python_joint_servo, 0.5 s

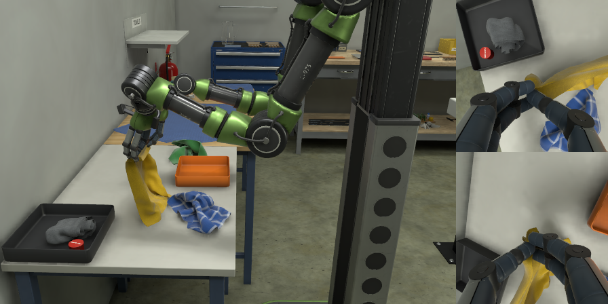R joints -4 4 103 14 -51 156, 613 -164 189, 31 0 -95, -88 -38 -29, 0, tips 0 -5 145, 12 4 146, -12 5 147. L joints -10 18 97 37 -104 84, 600 74 234, 31 0 -95, -36 -93 -12, 0, tips 0 2 143, 12 -5 146, -12 -3 147. Torso joints 749. Base. Camera 330 1184 686, 0 -93 -37, -100 -1 1
right.servo_j([-0.077, 0.063, 1.802, 0.236, -0.894, 2.728])
right.gripper.move(0.000)
right.move_thumb(0.000, -0.005, 0.145)
right.move_index(0.012, 0.004, 0.146)
right.move_middle(-0.012, 0.005, 0.147)
left.servo_j([-0.170, 0.317, 1.689, 0.646, -1.807, 1.470])
left.gripper.move(0.000)
left.move_thumb(0.000, 0.002, 0.143)
left.move_index(0.012, -0.005, 0.146)
left.move_middle(-0.012, -0.003, 0.147)
torso.move(0.749)
base.move(0.000, 0.000, 0.000)

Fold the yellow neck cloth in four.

right.servo_j([-0.081, 0.023, 1.996, 0.230, -1.020, 2.735])
right.move_thumb(0.000, 0.014, 0.134)
right.move_index(0.012, -0.012, 0.138)
right.move_middle(-0.012, -0.012, 0.138)
left.servo_j([-0.165, 0.263, 1.836, 0.653, -1.815, 1.557])
left.move_thumb(0.000, -0.014, 0.134)
left.move_index(0.012, 0.009, 0.139)
left.move_middle(-0.012, 0.013, 0.138)
